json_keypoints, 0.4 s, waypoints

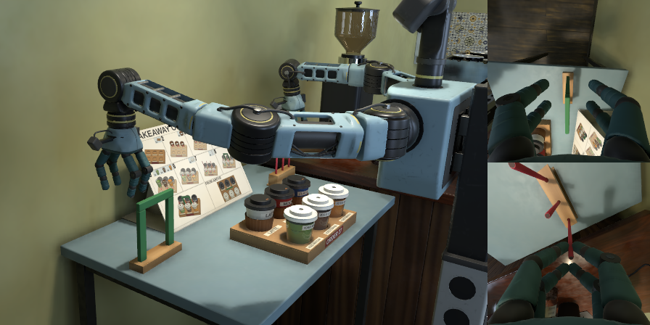R 583 -381 186, -8 -16 -98, 89 -46 0, 2, tips 18 -7 132, 19 12 132, -19 7 131, -19 -7 131. L 553 493 226, 0 0 -100, 100 5 0, 56, tips 19 36 131, 19 -36 131, -19 -36 131, -19 36 131. Base. Camera -223 1230 612, 51 -81 -30, -84 -54 4
{"right": {"points": [593.2, -362.2, 304.0, 573.5, -375.9, 185.9, 593.3, -386.1, 185.9], "thumb": [18.4, -6.6, 132.1], "index": [18.6, 12.0, 132.1], "middle": [-18.6, 6.5, 130.7], "ring": [-18.6, -6.6, 130.5]}, "left": {"points": [553.3, 494.0, 345.9, 591.4, 495.4, 225.9, 515.6, 491.6, 225.8], "thumb": [18.5, 36.0, 130.9], "index": [18.6, -36.0, 131.2], "middle": [-18.6, -35.7, 131.2], "ring": [-18.6, 35.9, 131.1]}, "base": [0.0, 0.0, 0.000]}

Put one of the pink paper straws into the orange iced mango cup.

{"right": {"points": [556.8, -327.3, 349.9, 538.1, -341.6, 231.8, 555.8, -350.8, 231.8], "thumb": [18.4, -1.4, 130.1], "index": [18.6, 4.4, 129.2], "middle": [-18.6, 3.4, 129.4], "ring": [-18.6, -3.0, 129.4]}, "left": {"points": [552.9, 494.1, 346.0, 591.3, 495.5, 226.1, 515.0, 491.7, 226.0], "thumb": [18.5, 35.9, 131.0], "index": [18.6, -35.5, 131.2], "middle": [-18.6, -36.4, 131.2], "ring": [-18.6, 36.6, 131.2]}, "base": [0.1, 0.1, 0.000]}
